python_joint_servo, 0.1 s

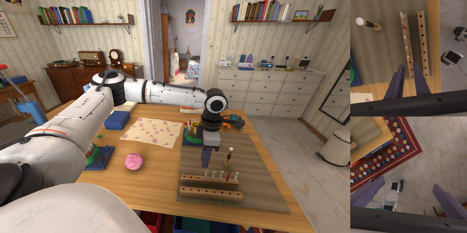R joints 129 46 -101 93 -62 107 -132, 433 -251 383, 0 0 -100, 0 -100 0, 128. L joints 98 49 -102 99 94 -84 -1, 474 250 139, -1 0 -100, -77 -64 0, 22. Torso joints 379. Base. Head 46 32. Camera 133 64 571, 59 61 -52, 72 -70 0
right.servo_j([2.258, 0.804, -1.754, 1.615, -1.078, 1.864, -2.300])
right.gripper.move(0.128)
left.servo_j([1.713, 0.856, -1.781, 1.732, 1.649, -1.463, -0.011])
left.gripper.move(0.022)
torso.move(0.379)
base.move(0.000, 0.000, 0.000)
head.move(0.798, 0.551)

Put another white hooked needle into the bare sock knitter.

right.servo_j([2.258, 0.804, -1.754, 1.616, -1.077, 1.863, -2.300])
left.servo_j([1.659, 0.796, -1.779, 1.690, 1.615, -1.419, 0.007])
head.move(0.796, 0.553)
